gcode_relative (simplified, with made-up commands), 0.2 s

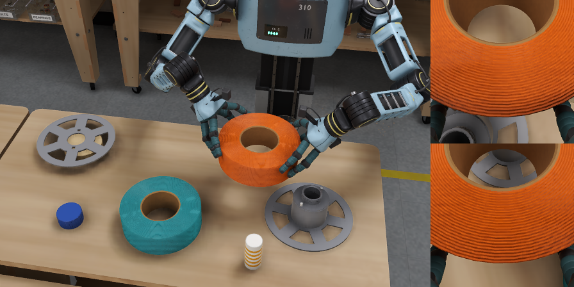R 497 -119 163, 22 62 -75, 94 -34 -1, 112, tips 18 -84 120, 19 85 120, -19 63 131, -19 -62 131. L 528 35 162, -5 -67 -74, -100 6 1, 112, tips 18 81 121, 19 -84 120, -19 -62 132, -19 59 132. Base. Camera 1511 12 1089, -72 -12 -68, -16 99 -1

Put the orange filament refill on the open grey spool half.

T1 G91 G1 X19.7 Y32.1 Z-1.9 A0.3 B-0.1 C2.8 S111.7
T2 G91 G1 X13.4 Y32.4 Z-2.6 A0.2 B-0.3 C2.7 S111.7
